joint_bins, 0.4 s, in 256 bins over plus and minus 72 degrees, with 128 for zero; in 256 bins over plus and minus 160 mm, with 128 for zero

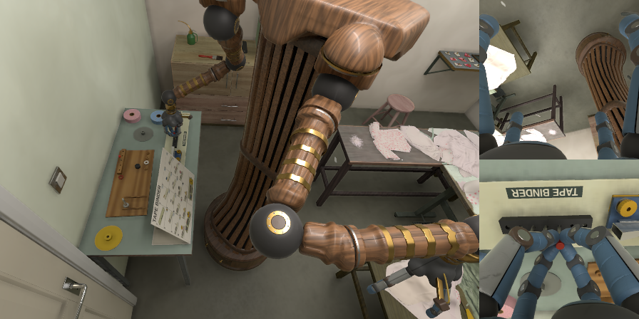R joints -25 -46 45 99 35 -66 -26, 149 -564 87, 1 1 -100, 100 3 1, 7, tips 0 -12 178, 14 0 178, 0 14 179, -13 0 178. L joints 14 82 87 125 -86 -97 21, 218 690 601, 0 0 -100, 94 -34 0, 195, tips 0 110 179, 110 0 179, 0 -110 179, -110 0 179. Torso joints 757. Base. Camera 734 451 1339, -48 -38 -79, -71 70 10

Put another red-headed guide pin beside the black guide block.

128 129 128 126 128 129 127 0 128 128 128 128 128 128 128 128 128 128 128 128 128 128 128 128 128 128 128 255 128 128 128 128 128 128 128 128 128 128 128 128 128 128 128 128
